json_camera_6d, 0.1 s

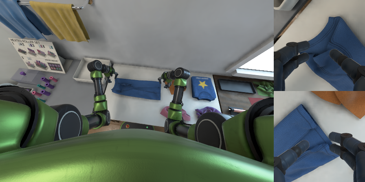R 234 -59 811, 0 40 91, 79 57 -25, 34, tips 0 -26 146, 12 24 146, -12 25 147. L -220 -106 827, 0 41 91, 84 -50 23, 34, tips 0 26 146, 12 -25 147, -12 -25 146. Base. Head 3 66. Camera 1600, 0 -41 -91
{"right": {"position": [0.234, -0.059, 0.811], "rotation": [0.618, -0.719, 0.317, 0.786, 0.565, -0.250], "gripper": 0.034, "thumb": [0.000, -0.026, 0.146], "index": [0.012, 0.024, 0.146], "middle": [-0.012, 0.025, 0.147]}, "left": {"position": [-0.220, -0.106, 0.827], "rotation": [-0.545, -0.766, 0.341, 0.838, -0.496, 0.227], "gripper": 0.034, "thumb": [0.000, 0.026, 0.146], "index": [0.012, -0.025, 0.147], "middle": [-0.012, -0.025, 0.146]}, "base": [0.000, 0.000, 0.000], "head": [0.049, 1.151]}

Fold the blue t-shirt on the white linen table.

{"right": {"position": [0.234, -0.059, 0.810], "rotation": [0.618, -0.720, 0.316, 0.786, 0.565, -0.250], "gripper": 0.034, "thumb": [0.000, -0.026, 0.146], "index": [0.012, 0.024, 0.147], "middle": [-0.012, 0.024, 0.147]}, "left": {"position": [-0.206, -0.114, 0.830], "rotation": [-0.515, -0.784, 0.346, 0.857, -0.470, 0.212], "gripper": 0.034, "thumb": [0.000, 0.026, 0.146], "index": [0.012, -0.025, 0.146], "middle": [-0.012, -0.026, 0.146]}, "base": [-0.001, -0.003, 0.024], "head": [0.049, 1.151]}
